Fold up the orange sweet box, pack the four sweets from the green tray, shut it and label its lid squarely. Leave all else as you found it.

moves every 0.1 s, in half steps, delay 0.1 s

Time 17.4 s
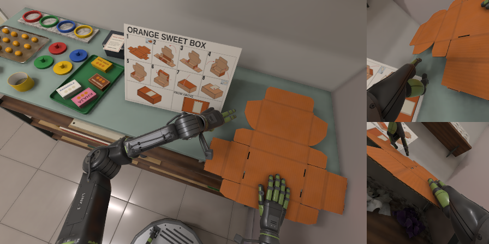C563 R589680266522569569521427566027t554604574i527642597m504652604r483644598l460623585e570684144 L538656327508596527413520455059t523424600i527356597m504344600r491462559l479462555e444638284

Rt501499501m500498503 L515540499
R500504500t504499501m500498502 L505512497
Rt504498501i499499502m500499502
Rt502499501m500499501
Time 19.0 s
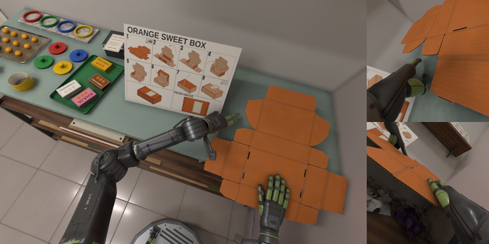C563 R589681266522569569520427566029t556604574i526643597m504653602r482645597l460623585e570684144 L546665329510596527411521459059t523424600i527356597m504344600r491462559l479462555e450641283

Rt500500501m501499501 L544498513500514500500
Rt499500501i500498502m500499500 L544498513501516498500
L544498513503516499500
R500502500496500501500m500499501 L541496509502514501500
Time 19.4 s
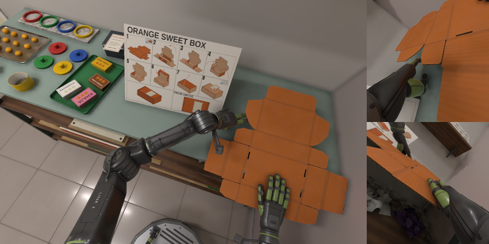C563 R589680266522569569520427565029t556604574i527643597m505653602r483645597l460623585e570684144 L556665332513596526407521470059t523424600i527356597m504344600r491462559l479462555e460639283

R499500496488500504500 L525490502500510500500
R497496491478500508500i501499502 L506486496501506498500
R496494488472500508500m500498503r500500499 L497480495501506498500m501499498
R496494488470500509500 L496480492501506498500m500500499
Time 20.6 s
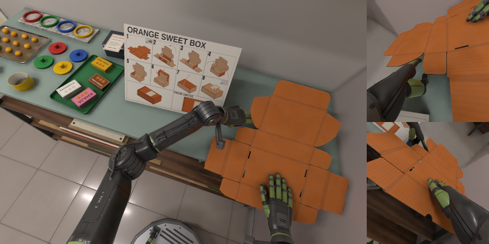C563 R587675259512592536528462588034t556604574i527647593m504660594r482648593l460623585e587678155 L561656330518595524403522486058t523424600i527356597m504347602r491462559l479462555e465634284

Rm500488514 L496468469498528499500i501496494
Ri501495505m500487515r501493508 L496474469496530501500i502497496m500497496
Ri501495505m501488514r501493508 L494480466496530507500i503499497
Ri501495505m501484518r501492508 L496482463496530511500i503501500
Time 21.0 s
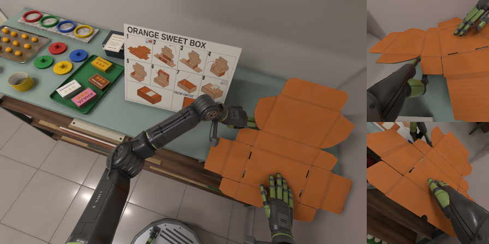C563 R587674258512593536528462588034t556604574i526646594m504660593r482647595l460623585e587677156 L559650324522596517402522504059t523424600i526355594m504346602r491462559l479462555e464632285

Ri501494507m501483519r501493508 L494486460499526516500i505502502
Rm501481520r501493508 L495494458501522522500i509502503
Ri501494506m502481519r501493507 L499498470501516515500i512505507
Ri501495505m502483517 Li512505506
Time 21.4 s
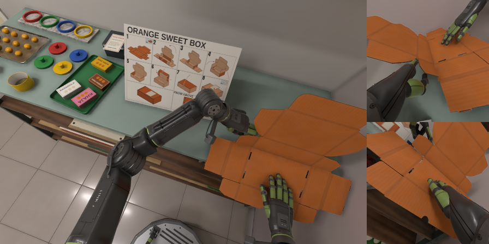C563 R587674258513592536528462588031t556604574i527643597m503657597r481645598l460623585e587678156 L556647317514598513403512521058t523424600i524357597m504345601r491462559l479462555e466628286

Rm502483517r502495506 Li511502501
Rm502483516r502495506 L503502499501502503500i505496494
Ri501497503m501483516r501496505 Li499495494
Rm501482517 L501500498i492494494
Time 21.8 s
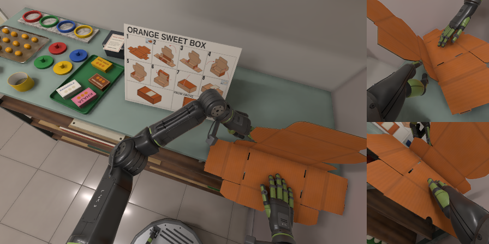C563 R587674259512593536528462588029t556604574i527642598m504655600r482644599l460623585e587677156 L557647315512599512403509524056t523424600i533363604m504345601r491462559l479462555e467627286

R500530500i500498503 L502504501i488494494
R500532500m501482517r501495505 L504512508499498496500i488495493
R499532502r501495505 L504520512498494493500i494495493
R500532500i499497503r501495505 L504524514499494491500i503495494e488516498
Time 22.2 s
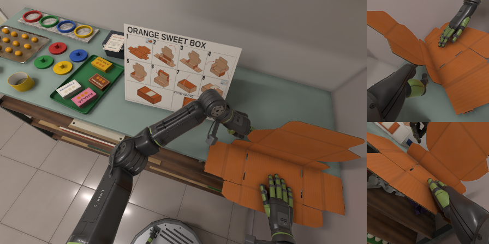C563 R587674259512593534528464589029t556604574i528643598m505653603r483644599l460623585e587677157 L557648316513598512403510523058t523424600i519358599m504345601r491462559l479462555e467628286

R500532500i499498503r501496503 L504522514498494493500i513496495m500499498
R500532500 Li513496495
Ri499498502m501484515r501497503 L501504503i513497494
Ri499494506 L502502501i511497494m500497496
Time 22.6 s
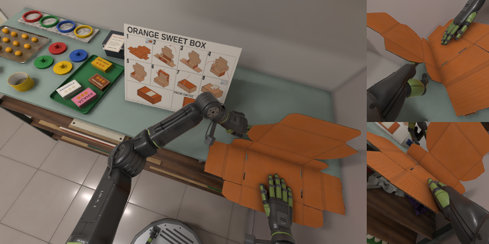C563 R587675259512593535528463589029t556604574i527644597m504653602r482644598l460623585e587678156 L558651318517598511403515519059t523424600i528354594m504346602r491462559l479462555e465630286

Ri499497503m501484515 Li507497494
Ri499498502 Li500496494
Rm501485514 Li491496494m500498497
Ri500498501 Li488496495
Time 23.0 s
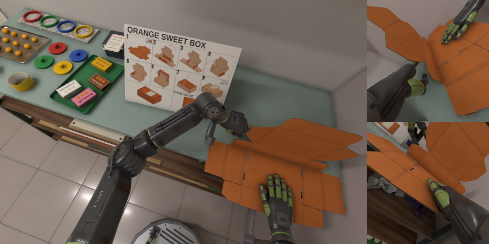C563 R587675259512593535528463588029t556604574i527643598m504653603r482644598l460623585e587678156 L558652318517598511403515519061t523424600i533351589m504345601r491462559l479462555e465630286

Ri500498501 Li488499498
Ri500498500m501485513r501498503 Li490501500
Rm501486513r501498502 Li496506508
Ri499495503m501485513 L504500499501502498500i504511514
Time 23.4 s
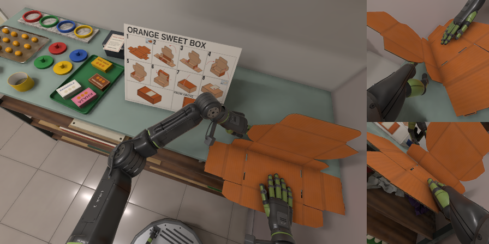C563 R587675259512593535528463588030t556604574i527644597m504653602r482644598l460623585e587678156 L558652318517598511403515519061t523424600i519350587m504346602r491462559l479462555e465630286

Ri499497502 L520502484495504496500i511512514
Ri500497502 L538506468487508494500i511512512
Rm501484515 L547508461485510493500i511507507
Rr501497504 L547508459485510495500i511501501
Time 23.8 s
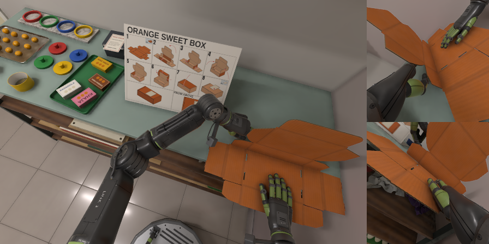C563 R587675259512593535528463589030t556604574i526643595m504654601r482645597l460623585e587678156 L562652314520598506404519521055t523424600i527363603m504346602r491462559l479462555e468631285

L545508460482510496500i507494494
Ri500497504 L540508461482508496500i502488487
Rm501483516 L535508463481508500500i495488487
L528510465480508504500t501500500i489489486
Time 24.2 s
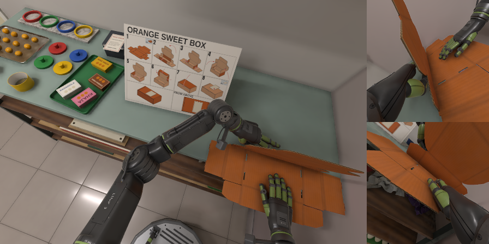C563 R587675259512593535528463589030t556604574i527643595m504654601r483646597l460623585e587678156 L571654305524597492406525524056t523424600i533360600m504346602r491462559l479462555e476633282

Ri500497504r500496504 L524512466482506504500t502500500i492497496
Ri500497505m501483516 L519516468485504506500t504500500i498502503
Rr500496504 L507518473492504504500t504501500i503505507
Ri499495507m501483516r500496505 L497520476t504501501i503505506
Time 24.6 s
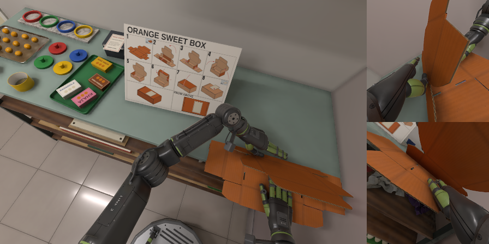C563 R587675259512593535528463589030t556604574i527644596m504654601r483645597l460623585e587678156 L576656298521595478407526525060t523424600i524352591m504346602r491462559l479462555e483633279

Ri499496505 L494522481t503503502i501502503
Rm501483516 L494524481t502505506i500501501
Ri500497504r500497503 L497522484t501508509
Lt500512512
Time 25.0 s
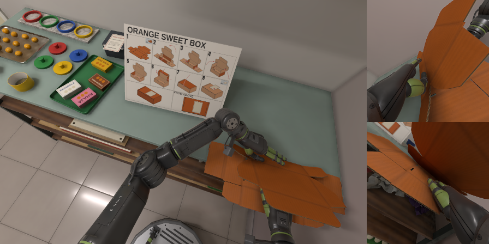C563 R587675259512593535528463588029t556604574i526643597m504653602r482644598l460623585e587678156 L576658295522595477407527524055t524421596i527356596m504346602r491462559l479462555e481636279

Ri501498502 Lt497516516
Ri501497503r501497503 Lt495520518
Rm502484515 Lt494523520
L499524496t495523519
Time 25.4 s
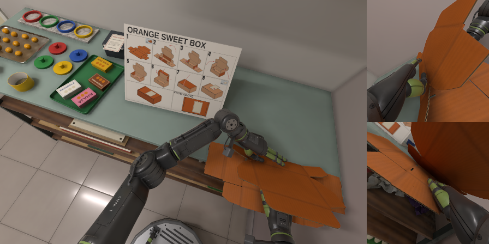C563 R587675259512593536528462588029t556604574i526643598m504653603r482644598l460623585e587678156 L576657294522594476407528524057t522423598i526357597m504346602r491462559l479462555e481636279

hold
hold
Ri500498501m501485514r500498502 Lt498520515
Lt500518514
Ri500498501m501485513 L496532499t502516513
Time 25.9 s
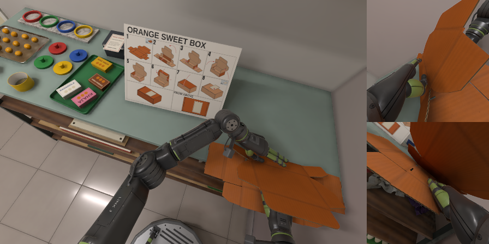C563 R587675259512593535528463588029t556604574i527643598m505653603r483644598l460623585e587678156 L576656293523594476407529525059t520425601i526357597m504346602r491462559l479462555e481636279

Ri500498500 Lt504514512
Ri501499500 Lt504514512
Ri501499499r500498502 Lt504514513
Ri501498500m501485514 Lt505513512
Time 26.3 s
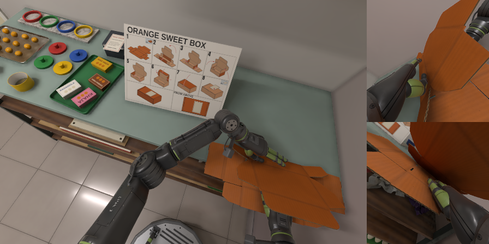C563 R587675259512593535528463589030t556604574i527644596m504653602r482645597l460623585e587678156 L576657294523594476407529524058t522424599i526357597m504346602r491462559l479462555e481637279

Ri500499499 Lt504513511
Ri500501498r500497504 Lt502514512
Ri500499502 Lt501515513
Ri500498503m501484515 Lt500514512
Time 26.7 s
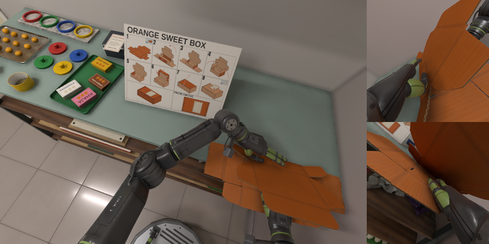C563 R587675259512593535528463589030t556604574i527644594m504654601r482645597l460623585e587678156 L576658294522594476407528524057t524424598i526357597m504346602r491462559l479462555e481637279

Ri500500502 Lt499513512
Ri499499503 L496522494t497512512
Rm501484516 Lt497513514
Lt497513515
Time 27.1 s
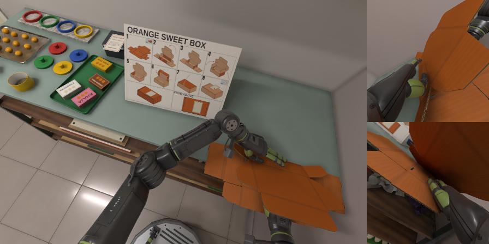C563 R587675259512593535528463589030t556604574i527645595m504654601r482645597l460623585e587678156 L576658293522595476407528524058t522424598i526357597m504346602r491462559l479462555e481637279

Rm501483516 Lt499512513
Ri500498503m501484515
L499526497t500513512
Ri500497503r501496504 Lt500515513
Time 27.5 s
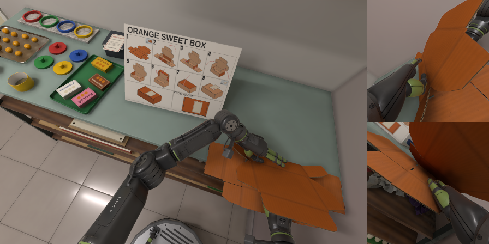C563 R587675259512593535528463589030t556604574i527644596m504654601r482645597l460623585e587678156 L576658293522595476407528525056t521423599i526357597m504346602r491462559l479462555e480637279

Ri500499501m501484515 Lt500516514
Ri500499501 Lt501517513
Ri500497503m501483515
L498522499
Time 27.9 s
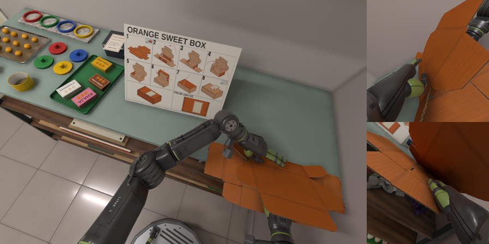C563 R587675259512593535528463589030t556604574i527645596m504654602r482645597l460623585e587678156 L576658293523594476407528524057t522423599i526357597m504346602r491462559l479462555e480637279

Rm501483515 L501510509t500517515
Ri499497503 L503498522t500517516
L497492533501500504500t500514513
Ri499497504 L490490537501498503500t501506506
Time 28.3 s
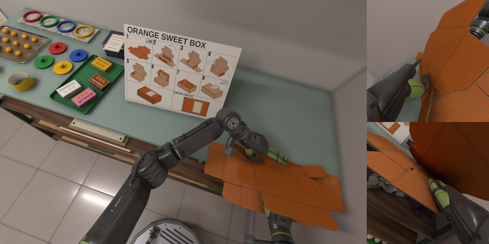C563 R587675259512593535528463589030t556604574i527644596m505653602r483645597l460623585e587678156 L577656295521595476407527525064t523430604i526357597m504346602r491462559l479462555e483635279

Ri499496505 L480490542502494501500t503496498
Ri499497504r500497504 L468492546502492501500t505487489
L456496549499492502500e467488516
Rm501484515 L446498549499490502500t504493493e454494518
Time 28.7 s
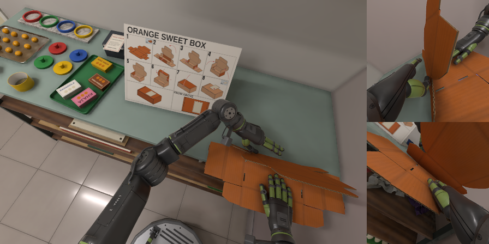C563 R587675259512593535528463589029t556604574i527644597m504653602r483645598l460623585e587678156 L572654303521595477406526522063t525429605i526357597m504346602r491462559l479462555e482631281

Rr500497503 L432502551498488499500t503497497e442508516
Rr500498502 L423506548497486501500e437518513
L427508543502486507500t502499500e441510512
Rr500497503 L440510535508490513500t503500500
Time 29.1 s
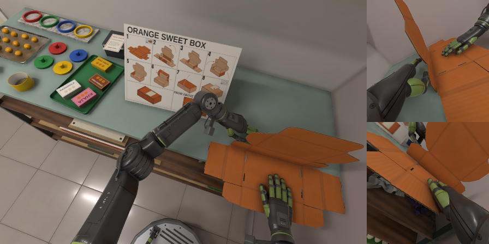C563 R587675259512593535528463589030t556604574i527644596m504654602r482645597l460623585e587678156 L558654314523595478404526513056t530422598i526357597m504346602r491462559l479462555e469632284

L456510525514492522500
L467512516516494527500t503500500
L475514511518496529500
Rr501497504 L476514509518496529500
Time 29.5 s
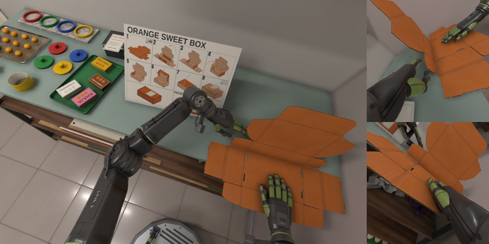C563 R587675259512593535528463589030t556604574i526644596m504654602r482645597l460623585e587678156 L546657320510599489401511508056t533422598i526357597m504346601r491462559l479462555e462631286

Ri500496504 L480510504514498522500
L482508496510502514500
Rr501498503 L484508484506508508500
Rr501497503 L485506470503514505500
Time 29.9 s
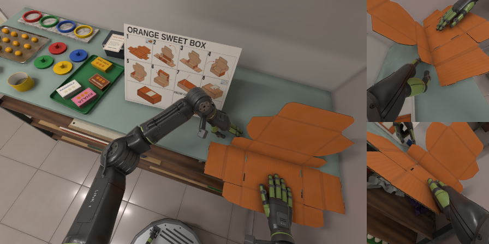C563 R587675259512593535528463589030t556604574i527644596m504653602r482645598l460623585e587678156 L541659321494600500400494507056t534422599i526357597m504346601r491462559l479462555e460629287

Rr501496504 L487502451499522502500
Rr501495505 L491498438499526502500i501500500
Rr500497503 L503494434499516502500i502500500
L517492436498504499500i504500499
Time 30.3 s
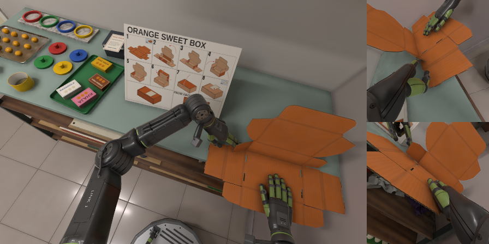C563 R587675259512593535528463588030t556604574i527644597m504653602r483645598l460623585e587678156 L537660311491600502403491521056t534422599i525357597m504346601r491462559l479462555e455631286

L535494444498494499500i505500499
L548498457500488500500m501496495
L552500477500488500500i499500500m503495493
L549504497500492500500i497500500m503495493
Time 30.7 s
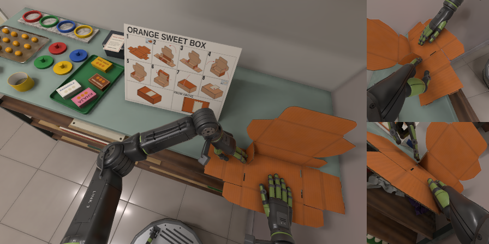C563 R587675259512593535528463589030t556604574i527644597m504653602r482645597l460623585e587678156 L544658298492600502402491518055t534422599i530357596m503346602r491462559l479462555e458633286

L547506509500494500500m503495493
L542506512498494499500m500495493
Ri500496505m502483516 L526504511m498495493
L508504507m494497495e504492501
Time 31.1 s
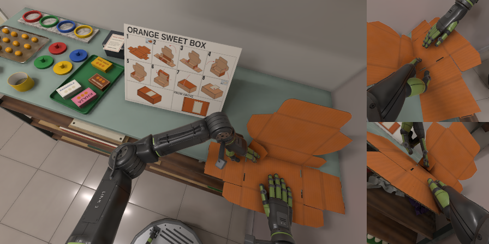C563 R587675259512593535528463589030t556604574i527644597m504653602r482645597l460623585e587678156 L554659298491600501401491513058t534422599i527357596m507341594r491462559l479462555e466632285

Lm493500499
Ri500496504 Lm493502503
Ri500497503m502484515 Lm495504505
Ri500496504 Lm499503504
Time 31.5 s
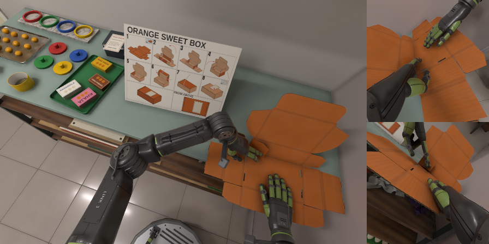C563 R587675259512593535528463589030t556604574i527644597m505653602r483645597l460623585e587678156 L555659299492600501401492513058t534422599i527357596m501340594r491462559l479462555e467631285

Lm504505506
Rm501484515 Lm509509511
Ri499496504 Lm511512513
Lm508512512
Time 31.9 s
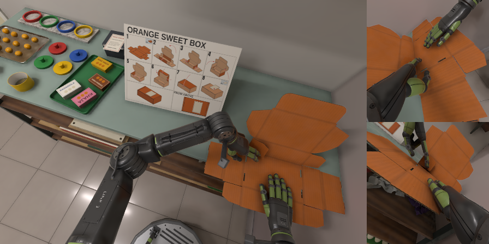C563 R587675259512593535528463589030t556604574i527644597m505654602r483645597l460623585e587678156 L555659299492600501401492513055t534422599i527357596m504346601r491462559l479462555e467631285

L503502503m502506505
Ri499496505m501484514 L504504506m493496495
Lm487489488
Lm487487486
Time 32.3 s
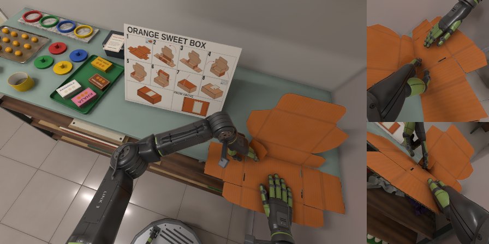C563 R587675259512593535528463589030t556604574i527644596m504654602r483645597l460623585e587678156 L555660299492600501401492513050t534422599i527357596m511356611r491462559l479462555e467631285

Rm501484515 L501498503m486488485
Rr500497503 Lm489490485
Lm493491488
Rm502483516 L482492496501500498500m500496495
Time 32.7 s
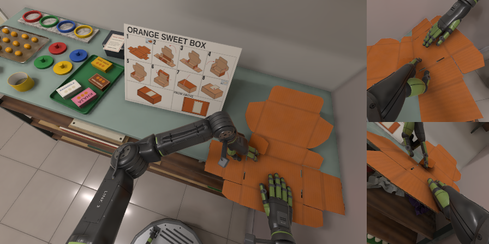C563 R587675259512593535528463589030t556604574i527644596m504654601r482645597l460623585e587677157 L555660299491600501401491513055t534422599i527357596m498346600r491462559l479462555e467631285

Ri500495505r500497504 L455488489501504498500m508502504
Rm502482516 L431488498500508500500m512507510
Ri500494506 L423490516500512500500m507505507
Rr500496504 L436492521499508502500m501502503
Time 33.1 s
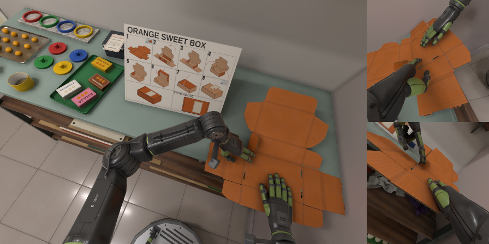C563 R587675259512593535528463589030t556604574i527644596m504654601r482646597l460623585e587677157 L546658298492600502402491516056t534422599i527357596m504344599r491462559l479462555e459632286

Rm502482516 L460496512499502504500m498500500
Rm502482516 L480498497498494506500
L485498487499484508500
Rr500497504 L489498477501476511500
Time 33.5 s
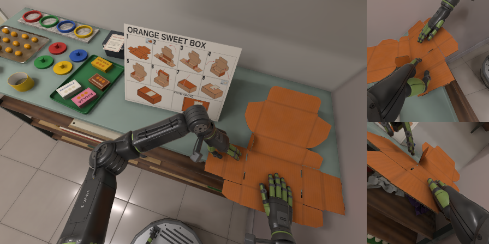C563 R587675259512593535528463589030t556604574i527644596m504654601r482645597l460623585e587677157 L536657301490599502402490518055t534422599i527357596m505347602r491462559l479462555e451632286

Ri499495506 L491498470500470513500
Rm502482517 L492496466499468515500
L491496465499466515500
Ri500494506r500496504 L493498470498472512500
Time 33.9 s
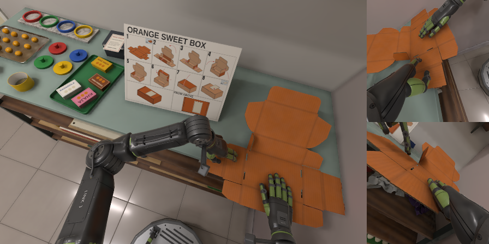C563 R587675259512593535528463589030t556604574i527644596m504654601r482645597l460623585e587677157 L533656294481598499402481497055t534422599i527357596m505346602r491462559l479462555e449631287

L496500480499480510500
Rr500497503 L498502487500486506500
Rm502482516 L499506491499492504500
L499514496499496502500
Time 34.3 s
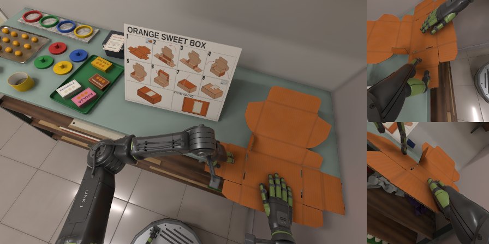C563 R587675259512593535528463589030t556604574i527643597m504654602r482645597l460623585e587677157 L531656289474596495406474480055t534422599i527357596m505346602r491462559l479462555e450630287

Rr500497504 L502518501
L501514503m500501501
L502512501m499503503
Ri499494506r500496504 L502510501m498504504
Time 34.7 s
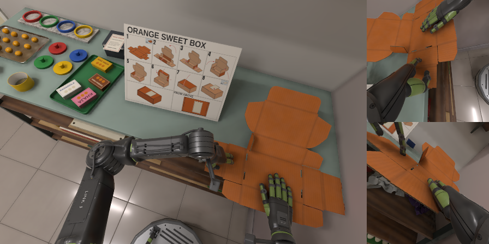C563 R587675259512593535528463589030t556604574i527643597m504654602r482645597l460623585e587677157 L531658288475597495406475478056t534422599i527357596m505345600r491462559l479462555e450631286

Rr500495505 Lm498505506
Rr500496504 Lm498506507
Ri500494507m502482516r500497503 L501496503m498507508
L501482504496500505500m498507508
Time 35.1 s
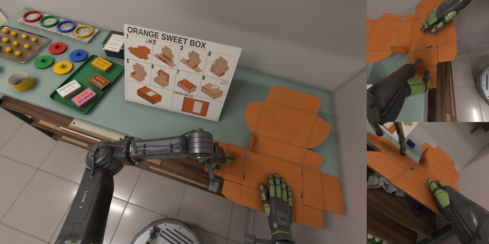C563 R587675259512593535528463589029t556604574i527643597m504653602r482645598l460623585e587677157 L531658288476597495405476478055t534422599i527357596m504346601r491462559l479462555e449631286

L501478509498502499500m499506507
L503482516500504494500m501500501
Ri499495506 L506486527501508484500m502496495
L509490537503510473500m501495494
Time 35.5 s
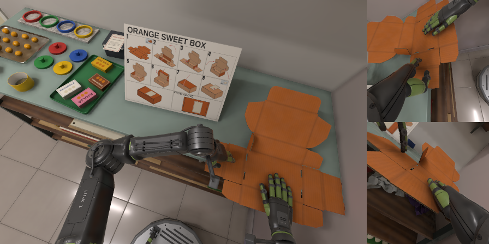C563 R587675259512593535528463589029t556604574i527643597m504653602r482645598l460623585e587677157 L531655290478597495405477480052t534422599i527357596m503352609r491462559l479462555e449630287

Ri500496505 L509494543504512470500m501496495
Ri500495505 L510494546504512468500
Rr500497503 L511494548505512466500
L515496549507514466500e475516492
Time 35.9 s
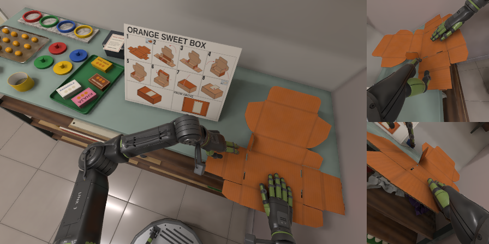C563 R587675259512593535528463589030t556604574i527644597m504653602r482645598l460623585e587677157 L534653299499600498401499488055t534422599i527357596m504347602r491462559l479462555e443633285

Ri500496504m502482515 L525504557510512470500
Ri500495505 L537512565512510470500
L547520568513508473500
Rm502481516 L551524570515508473500
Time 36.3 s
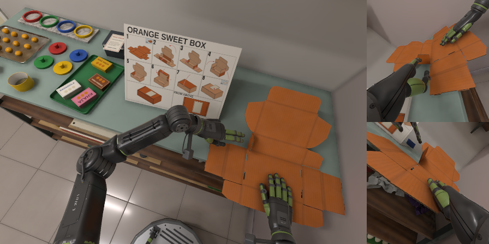C563 R587675259512593535528463589030t556604574i527644597m504653601r482645597l460623585e587678157 L540653311524597504403524498055t534422599i527357596m505347602r491462559l479462555e441638284

Rm502481517 L548522565515508475500
Rm502480517 L544520557511506478500
L536514537509504486500
L528508516506502494500
